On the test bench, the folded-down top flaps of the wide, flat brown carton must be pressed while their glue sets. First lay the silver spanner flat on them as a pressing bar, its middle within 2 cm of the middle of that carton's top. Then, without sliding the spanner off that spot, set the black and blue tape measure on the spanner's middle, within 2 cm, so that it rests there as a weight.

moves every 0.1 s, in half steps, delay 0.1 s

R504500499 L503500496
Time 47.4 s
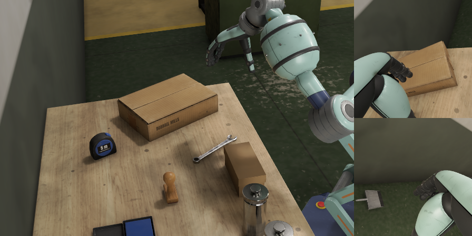C533 R569634643500600500419499558096t515488623i521606624m504606625r487607622e652602682 L529646543499600500582501442096t515512623i521394624m504394625r487393622e584652475

R502494498 L504492499
R502480498e490494500 L504480499e498458502
R502462498e490476500 L505464497e498442502
R505450497e490466500 L505450497e500430500
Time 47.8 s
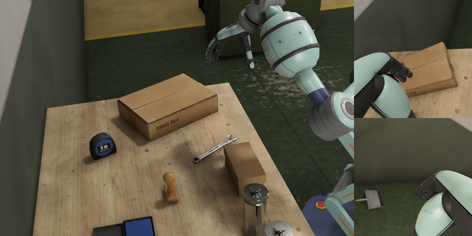C533 R569631643500600500419500558096t515488623i521606624m504606625r487607622e652600682 L529643543499600500582501442096t515512623i521394624m504394625r487393622e584651475

R505448497e490466498 L504448499e498426502
R502454498e490468498 L502454498e498432502
R502460498e490472500 L503460496e500438500
R503466496e489476502 L504466499e500442500
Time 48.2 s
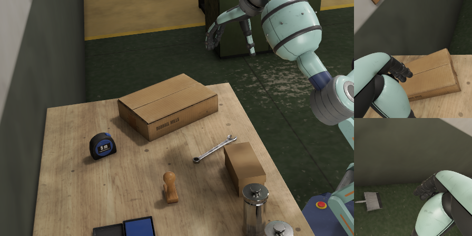C533 R569620643500600500419500558096t515488623i521606624m504606625r487607622e652590682 L529632543499600500582501442096t515512623i521394624m504394625r487393622e584640475

R503478496e489482506 L504476499e500452500
R504492499 L505492497
hold
hold
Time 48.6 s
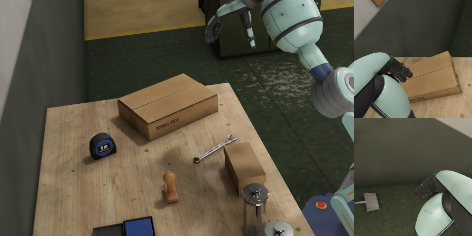C533 R570616643500600500419500558096t515488623i521606624m504606625r487607622e652584683 L529629543499600500582501442096t515512623i521394624m504394625r487393622e584635475

hold
hold
hold
Li498500500m500512501r500507501
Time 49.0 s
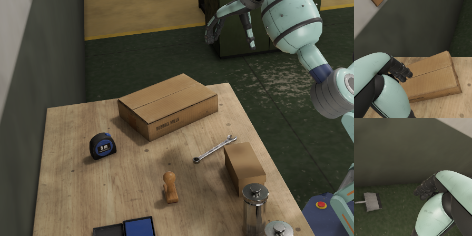C533 R569616643500600500419500558096t515488623i521606624m504606625r487607622e652584682 L529629543499600500582501442096t515512623i521394624m504394625r487393622e584635475

Li496500500m500543488r500533498
Li495500500m501558464r502561474
Lm502542455r502554453
Li498500500m502518466r504528451
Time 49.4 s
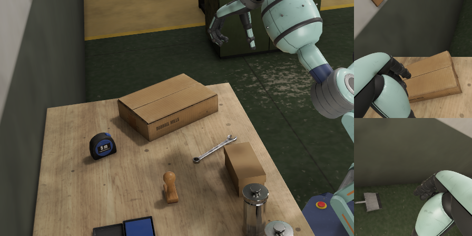C533 R569616643500600500419500558096t515488623i521606624m504606625r487607622e652584682 L529629543499600500582501442076t515512623i517395624m505447601r486445607e584635475

Lm501504486r501507474
Lm500502493
Lr500500495
L499506494t500497501i500503501
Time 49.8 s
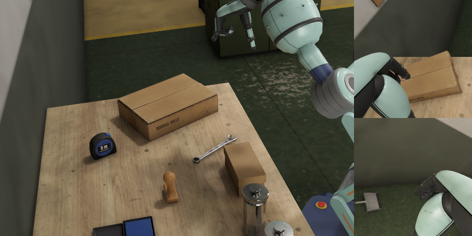C533 R569616643500600500419500558096t515488623i521606624m504606625r487607622e652584682 L529629543499600500582501442072t515512623i515395624m506456576r490461570e584635475

L489522482502504500500t500494502i500506502
L480542468502508502500t500491501i500509501
L470558456502510502500t500489501i500510501
L462568450502512502500t500490499i500510497
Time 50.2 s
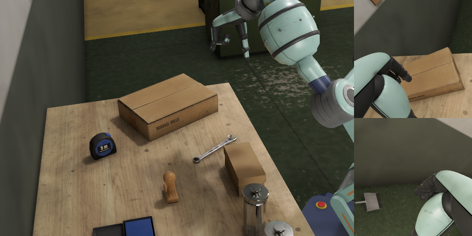C533 R569616643500600500419500558096t515488623i521606624m504606625r487607622e652584682 L525636538498600501579502439059t515504625i515403626m506457575r490460566e585642476

L461574448502514502500t500491495i500510492
L459576448502514502500t500491489i500510487
L459576446504514503500t500490485i500509485e512528500
L461574448504514503500t501491487i501509490
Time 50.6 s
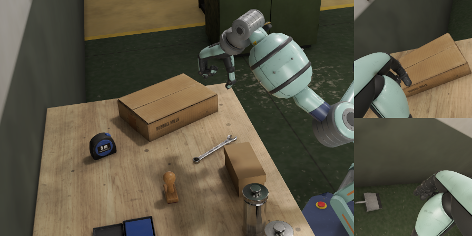C533 R569616643500600500419500558096t515488623i521606624m504606625r487607622e652584682 L515653527497600503573504431038t516491617i516418615m506457575r490460566e588658477

L462570450502512502500t501491492i501509495
L467560457501510504500t501490496i501509499
L476548467502508502500t500493499i500505500
L486530479500506502500t500497500i500503500
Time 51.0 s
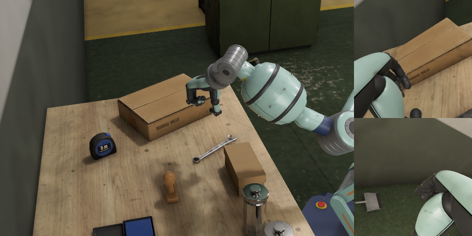C533 R569616643500600500419500558096t515488623i521606624m504606625r487607622e652584682 L507668516496600505566507426020t517479606i517429608m506457575r490460566e591664478

L496512491
Li500501500
Lt500498500
Lt500499499i500503499m500500499
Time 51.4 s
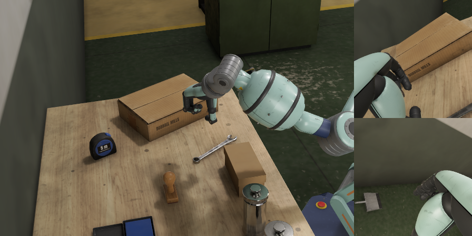C533 R569616643500600500419500558096t515488623i521606624m504606625r487607622e652584682 L505671514495600505565507424018t517477607i517431608m506457575r490460566e591665478

Li500501500
Li500501500
L506496499t501499500i500499500
Lm500500501
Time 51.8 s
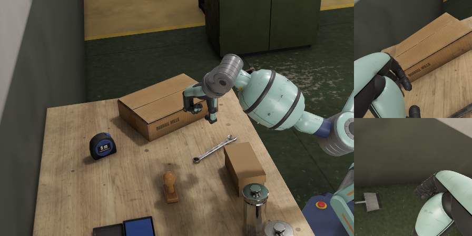C533 R569616643500600500419500558096t515488623i521606624m504606625r487607622e652584682 L505671515495600505565507424016t517476606i517432608m506457574r490460566e591665478

L506496499
hold
hold
L511516506
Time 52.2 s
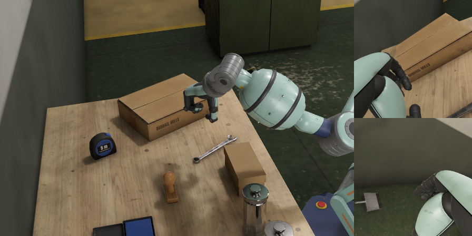C533 R569616643500600500419500558096t515488623i521606624m504606625r487607622e652584682 L505670514495600505565507424016t518475606i517431607m506457575r490460566e591665478

L518534513502500500500
L525552519
L530562524
L532568526502498502500
